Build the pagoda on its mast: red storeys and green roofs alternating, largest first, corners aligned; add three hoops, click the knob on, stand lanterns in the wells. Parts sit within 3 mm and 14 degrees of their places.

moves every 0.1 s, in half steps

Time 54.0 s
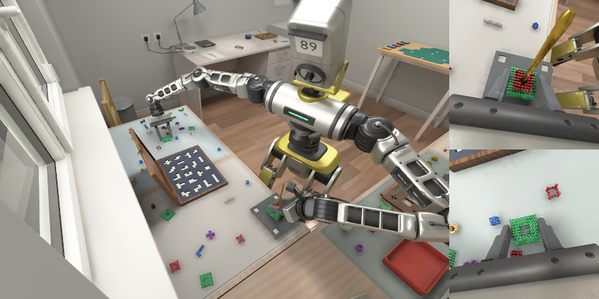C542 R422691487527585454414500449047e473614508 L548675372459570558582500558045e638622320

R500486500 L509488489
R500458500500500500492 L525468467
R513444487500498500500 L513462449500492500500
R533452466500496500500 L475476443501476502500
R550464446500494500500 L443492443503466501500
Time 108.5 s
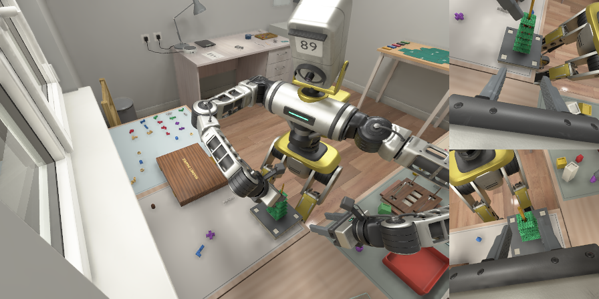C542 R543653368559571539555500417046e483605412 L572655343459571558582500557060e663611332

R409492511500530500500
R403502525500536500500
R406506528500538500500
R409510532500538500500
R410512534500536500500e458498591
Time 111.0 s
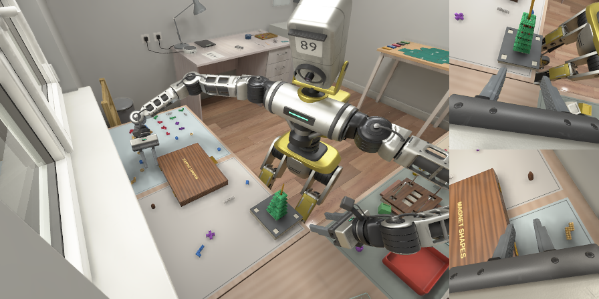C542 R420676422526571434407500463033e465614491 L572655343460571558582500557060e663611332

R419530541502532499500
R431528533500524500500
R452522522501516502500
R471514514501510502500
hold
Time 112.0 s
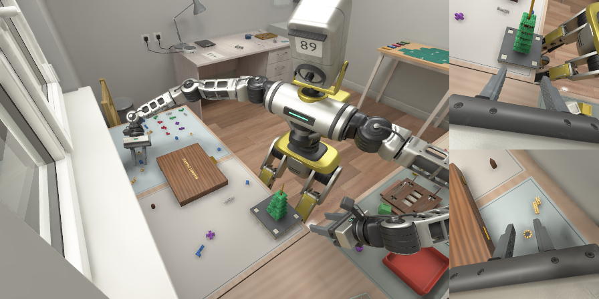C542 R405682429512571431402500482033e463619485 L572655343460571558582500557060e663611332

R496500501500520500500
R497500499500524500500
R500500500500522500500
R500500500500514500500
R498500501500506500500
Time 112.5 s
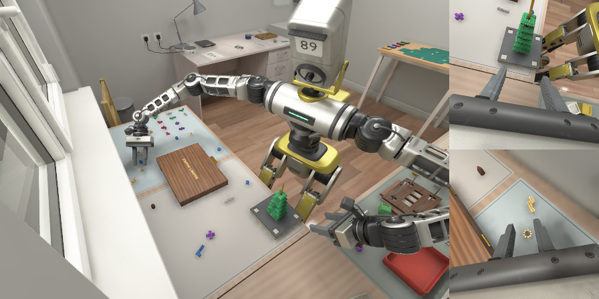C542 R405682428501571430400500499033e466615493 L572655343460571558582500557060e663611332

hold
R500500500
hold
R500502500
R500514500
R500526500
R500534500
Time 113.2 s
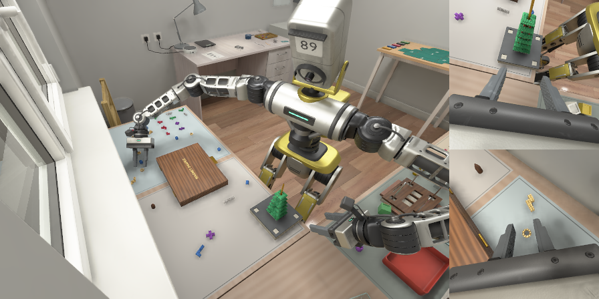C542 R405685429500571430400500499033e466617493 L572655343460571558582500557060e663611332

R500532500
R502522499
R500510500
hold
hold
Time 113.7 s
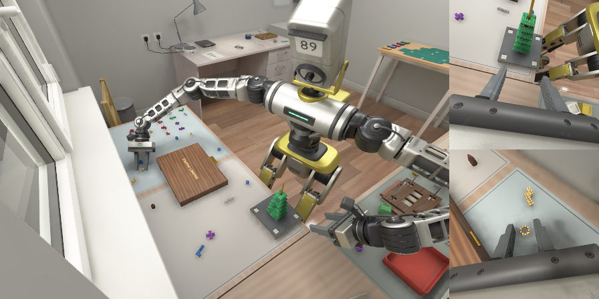C542 R405690428500571429400500499033e465619491 L572655343460571558582500557060e663611332

R500500500500500500478
hold
hold
hold
R500496500
R500472500500500500493
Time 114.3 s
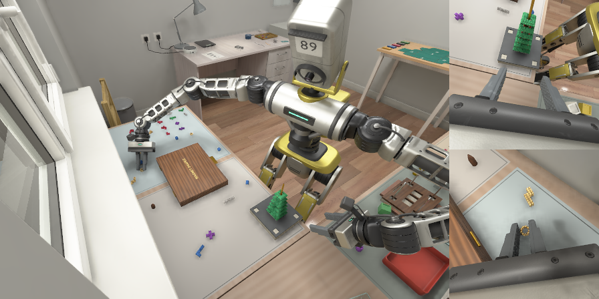C542 R405690428500571429400500499017e465619491 L572655343460571558582500557060e663611332

R504446499
R522436491500488500500
R547438483499476498500
R569442471499472498500
R584446466500470500500
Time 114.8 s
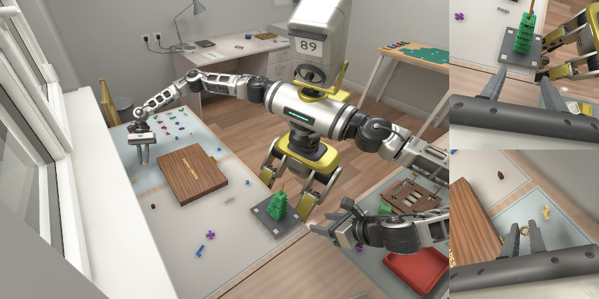C542 R414674425510571430401500485017e467612498 L572655343460571558582500557060e663611332

R593450461500470500500
R595456461499472498500
R595458461499474498500
R595460461500476500500e507488515
R597464462500476500500e502488508
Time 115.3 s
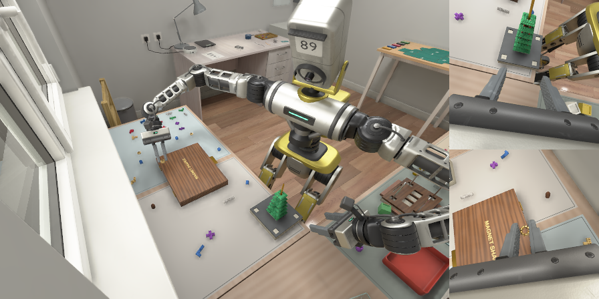C542 R440662414527571435408500461017e471609504 L572655343460571558582500557060e663611332

R597466462499474498500e498492501
R596466460499476498500e496496495
R598468460500476500500e494494489
R598468460500476500500e492492482
R596470460499478498500e490486476
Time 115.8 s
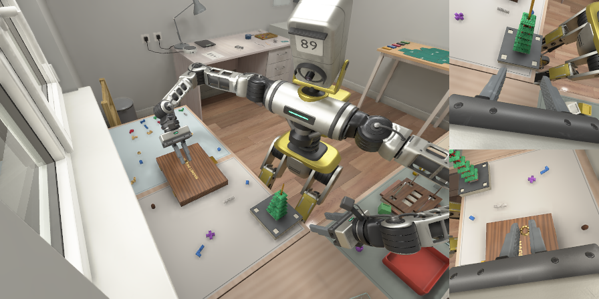C542 R467653404541571443419500441017e469607502 L572655343460571558582500557060e663610332

R596472460499478498500e484488471
R596472460499480498500e483492466
R598476460500480500500e481488454
R598478460498480501500e481482447
R598478460499480498500
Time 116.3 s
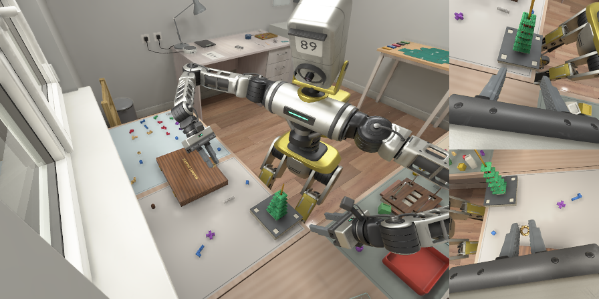C542 R494646393552571452433500426017e465603491 L572655343460571558582500557060e663611332

R599478461499482498500
R599482461500482500500
R598484460500482500500
R598488458500484500500e494474410
R598490460497484499500e501474407
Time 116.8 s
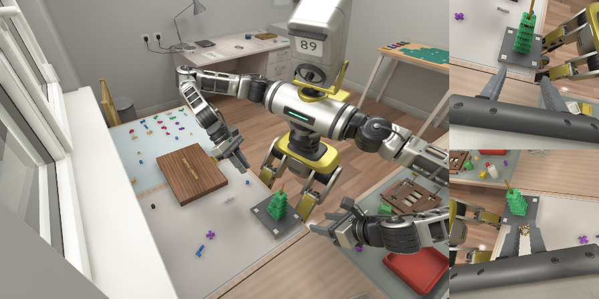C542 R522641382559571463446500416017e461597468 L572655343460571558582500557060e663611332

R599494461497486499500e509476405
R596496460500488500500e517474402
R587500463500490500500
R572502470499492498500
R550502479499494498500
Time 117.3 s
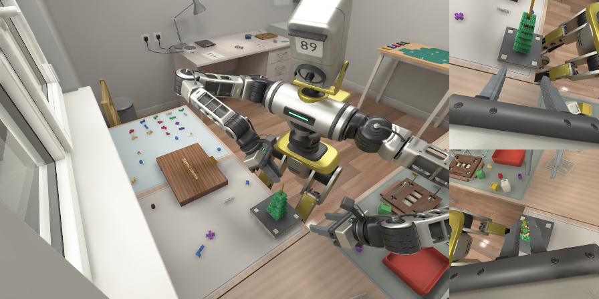C542 R546640372564571469456500410017e466591444 L572655343460571558582500557060e663611332

R530502488
R513500494
hold
hold
hold
hold
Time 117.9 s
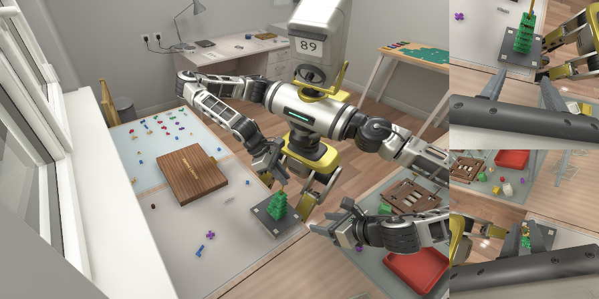C542 R550641370564571470457500410017e467591439 L572655343460571558582500557060e663611332

R500510500
R500522500
R500542500
R500554500
R500552500
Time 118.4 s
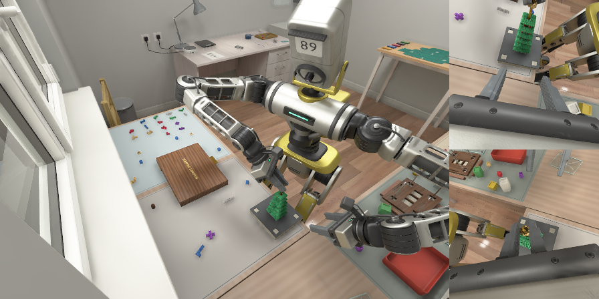C542 R551650370564571470458500409017e467595438 L572655343460571558582500557060e663611332

R498540501
R498524501
R500512500
hold
R500502500
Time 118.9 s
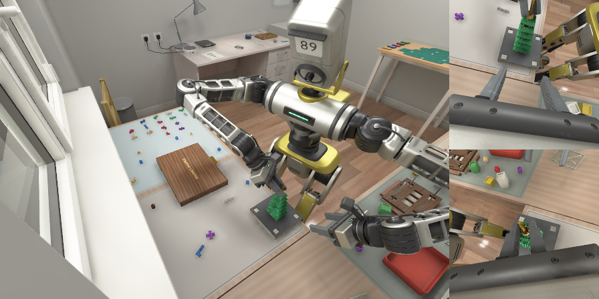C542 R550655370564571470457500409017e467598437 L572655343460571558582500557060e663611332

hold
hold
R500500500498500501513
hold
R500498500500500500500
hold
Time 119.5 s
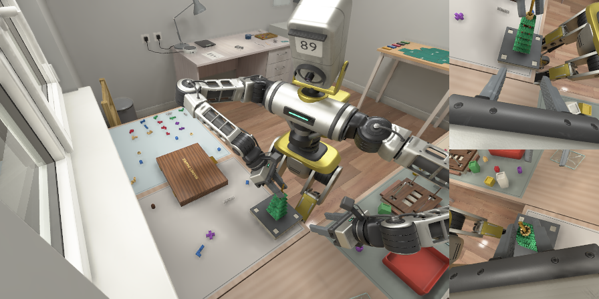C542 R550655370564571470457500409030e467597437 L572655343460571558582500557060e663611332

R496496501
R475482512
R452470526e479494559
R436482550500504500500e474498588
R431502571500508500500e477506611
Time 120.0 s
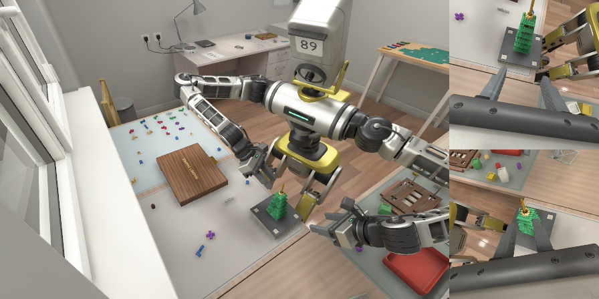C542 R539651378563571468455500411030e463597449 L572655343459571558582500557060e663611332

R429518580500514500500e484516625
R429522580502518499500
R431524579502520499500
R432528581501520502500
R432528583501522502500
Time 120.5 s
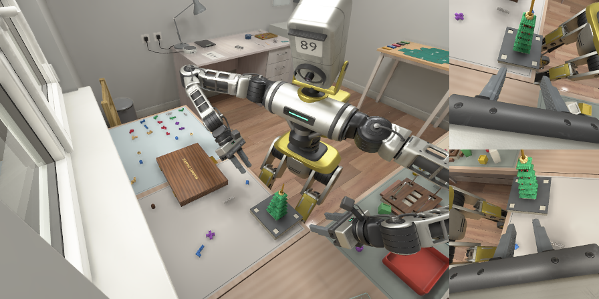C542 R520657400556571457440499420030e463603486 L572655343459571558582500557060e663611332

R435526584502522499500
R435526586502524499500
R437528586502524499500
R438526587501524502500
R439526589501526502503e610522593
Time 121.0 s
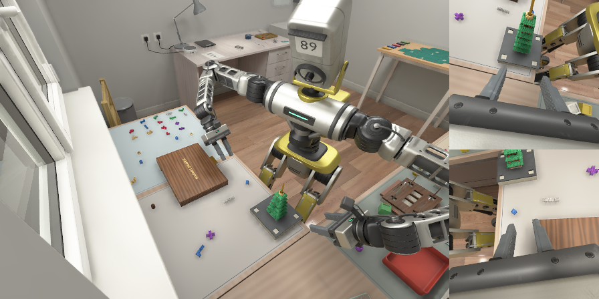C542 R502664424545570445423499436033e485611521 L572655343460571558582500557060e663611332

R441524591502526499500e611522577
R441524591502526499500e608520560
R442524593501526502500
R442522593500526500500
R442522594502526499500e576506521
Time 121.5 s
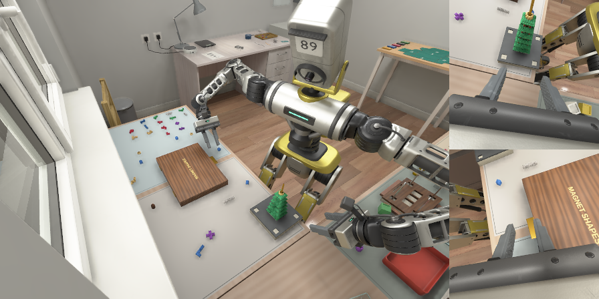C542 R487670449530570436410500457033e514615537 L572655343459571558582500557060e663611332

R444522594502526499500e566508514
R444520594500526500500e554504510
R445520596500526500500e542504505
R444520594503528501500e532508502
R444520594503528501500e523510501
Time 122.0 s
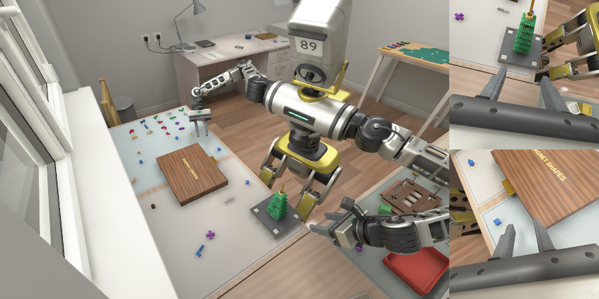C542 R473675473515570431402500479033e528617540 L572655343460571558582500557060e663611332

R442522593500526500500e508512499
R441522589500524500500e495514497
R442522574502522499500
R445520558502518499500
R460516538500512500500
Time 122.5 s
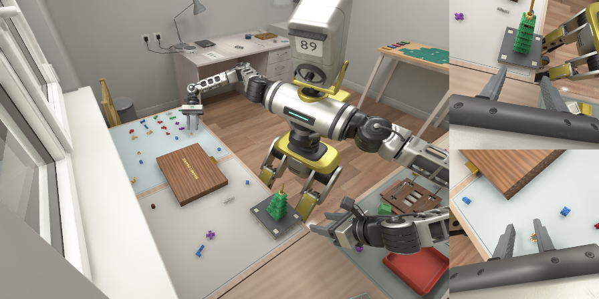C542 R456681496499571429400500502033e526620539 L572655343460571558582500557060e663611332

R475510521501506502500
R488504508
hold
hold
R501514497
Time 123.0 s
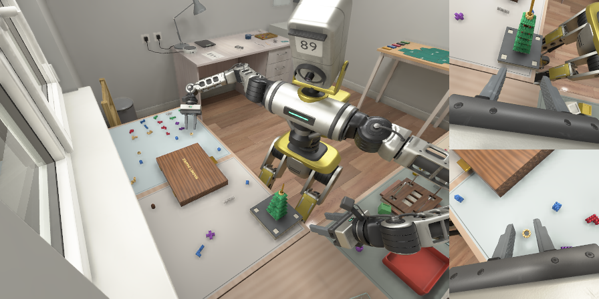C542 R454682497497571429400500503033e524621539 L572655343460571558582500557060e663611332

R501528497500498500500
R501532497
R500530500
R500522500
R500512500
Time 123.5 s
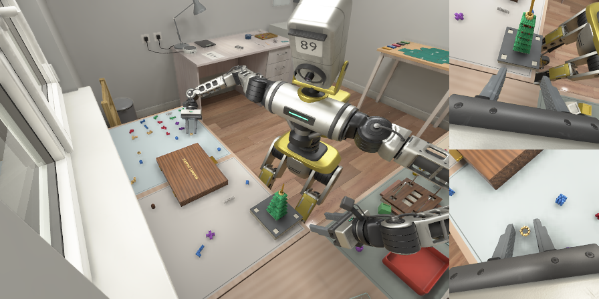C542 R454689497498571429400500502033e522623538 L572655343460571558582500557060e663611332

hold
hold
R500500500500500500477
hold
hold
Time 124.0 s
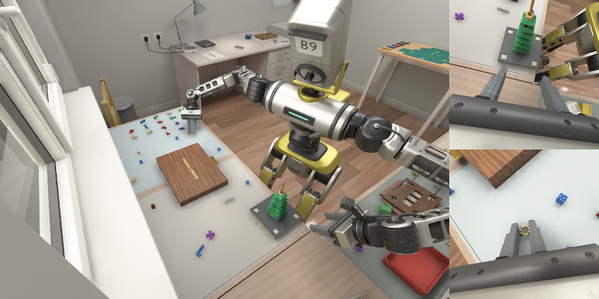C542 R454690497498571429400500502018e522624538 L572655343460571558582500557060e663611332

hold
R500494500500500500492
R500472500e505494503
R503450497500498500500e510484505
R515450474500488500500e506482504
R531462448499476498500e499484503
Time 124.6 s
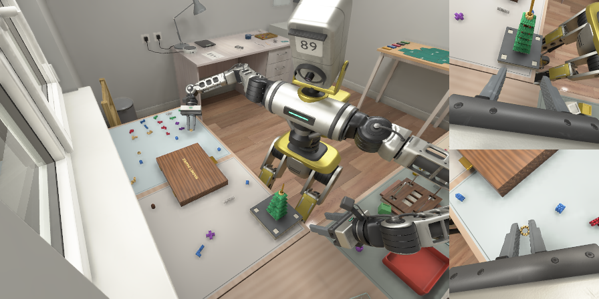C542 R455682495501571429400499498017e524621539 L572655343460571558582500557060e663611332

R544472427499470498500e496488501
R552474414500468500500e496490501
R556476408500468500500
R558476407500470500500
R556474408498472501500
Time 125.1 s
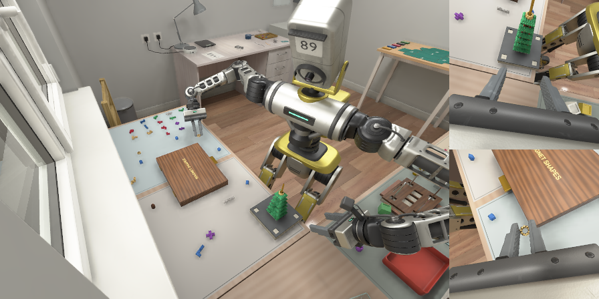C542 R470674472521571433405500470017e521617539 L572655343460571558582500557060e663611332

R557472410497472499500e471496495
R557472410499474498500e461496492
R558472412500474500500e451496486
R558470412500474500500e444496484
R558468412498474501500
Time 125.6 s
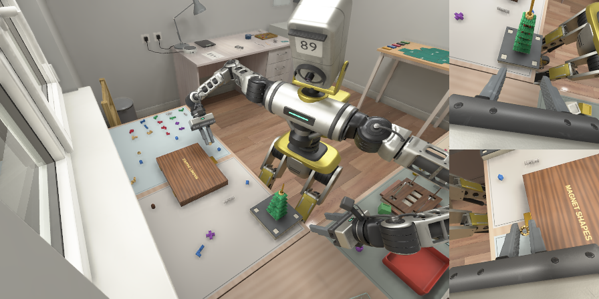C542 R486667447538571441415500447017e509615536 L572655343460571558582500557060e663611332

R558468414498476501500
R561468415499478498500
R561466415499478498500
R559466416500478500500
R561466417500478500500
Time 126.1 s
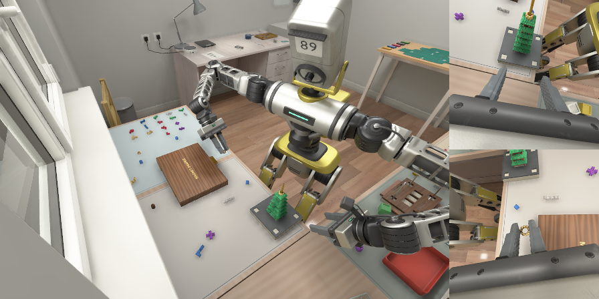C542 R502658424550571451430500429017e485611522 L572655343460571558582500557060e663611332

R563466416497480499500
R563468416497482499500e423468393
R564468418500482500500e429460380
R564468418500484500500e443458376
R566470418497484499500e459462373
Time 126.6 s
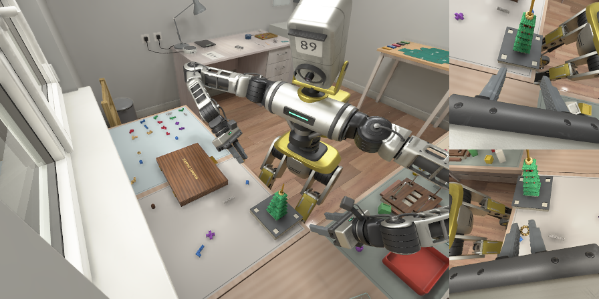C542 R521649401558571461444500417017e464602490 L572655343460571558582500557060e663611332

R566472420497486499500
R568472419500488500500
R571474420500488500500
R571478422497490499500e515470377
R566484430497494499500
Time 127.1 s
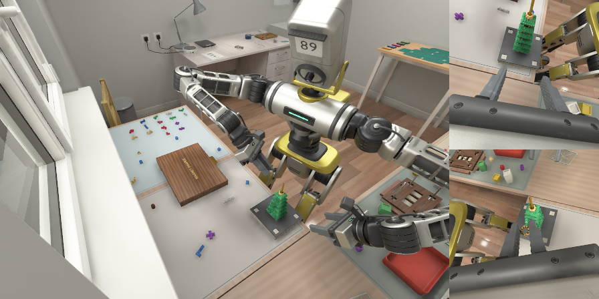C542 R538643382563571468454501411017e463593454 L572655343460571558582500557060e663611332

R557490442498496501500
R541494457
R523494474500498500500
R509496489
R503500497
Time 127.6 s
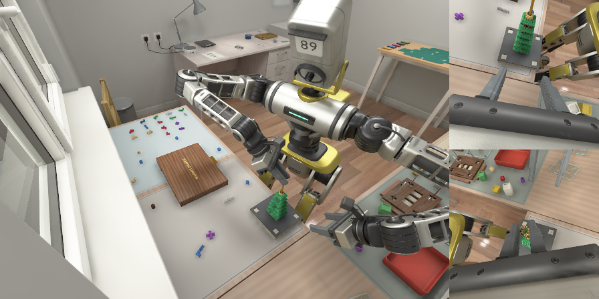C542 R550640370564571470458500409017e468590439 L572655343460571558582500557060e663611332

hold
hold
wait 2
R498508501
R498520501
R500536500
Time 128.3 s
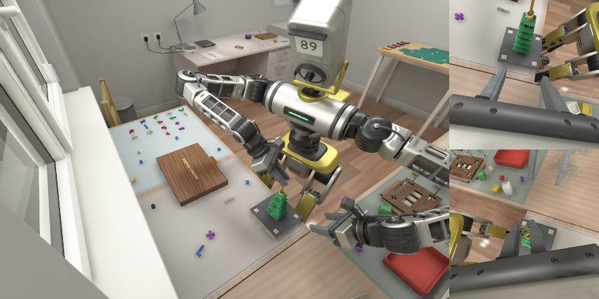C542 R550643370564571470458500409017e467591439 L572655343460571558582500557060e663611332

R500546500
R500544500
R500534500
R500522500
R500510500
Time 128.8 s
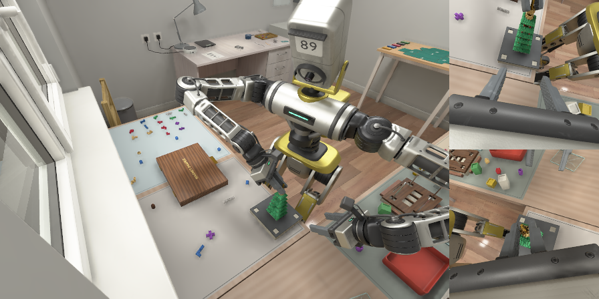C542 R550652370564571470458500409017e467595437 L572655343460571558582500557060e663611332

hold
hold
hold
R500500500500500500513
hold
hold
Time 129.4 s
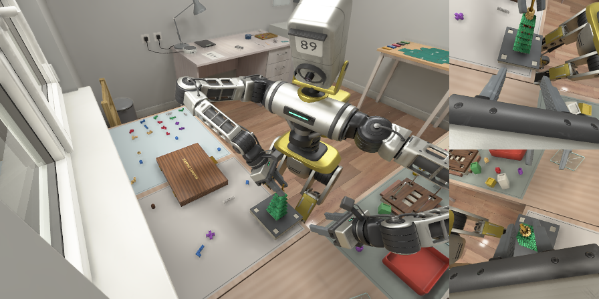C542 R550653370564571470458500409030e467595437 L572655343460571558582500557060e663611332

hold
R485490507
R461472517
R437470531500506500500e475496578
R417486544500516500500e475496603
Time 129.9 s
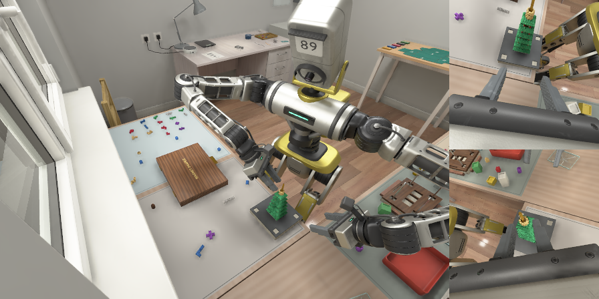C542 R542649374563571469456500410030e464595447 L572655343460571558582500557060e663611332

R407500551500524500500e480502620
R405508552500526500500
R405512552500526500500
R404514554500526500500
R404516554500526500500
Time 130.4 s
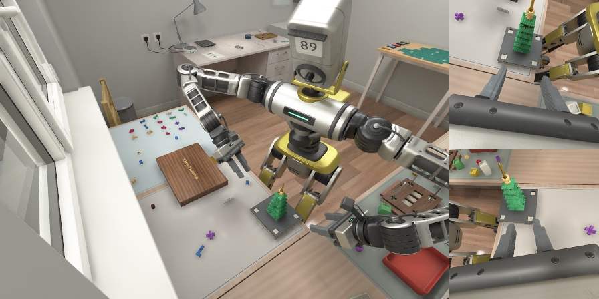C542 R516650388554570454436500424030e462600480 L572655343459571558582500557060e663611332

R404516554500526500500
R404518554502526499500
R403518552503526501500
R403518552501526502500
R403520552500526500500
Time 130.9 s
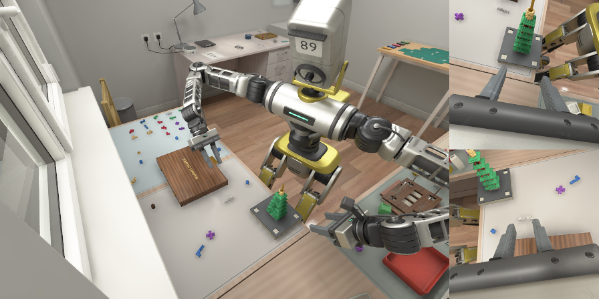C542 R492654402543571443420500440030e472607506 L572655343459571558582500557060e663611332

R404522554500526500500
R404522554500526500500
R404520554503526501503
R403522552503526501500
R403522552500526500500
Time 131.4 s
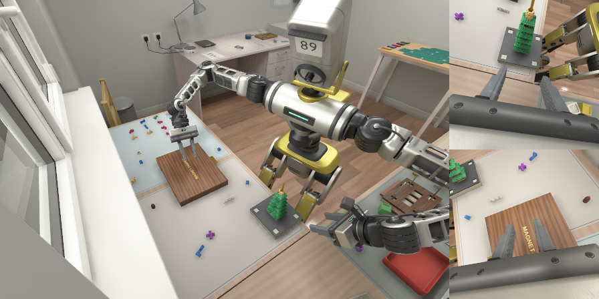C542 R466660416527571435408500462033e481610518 L572655343460571558582500557060e663611332

R404524554500526500500
R404524554500524500500e509508508 Le500498500
R404524554500524500500
R403524552501526502500
R404528554501526502500
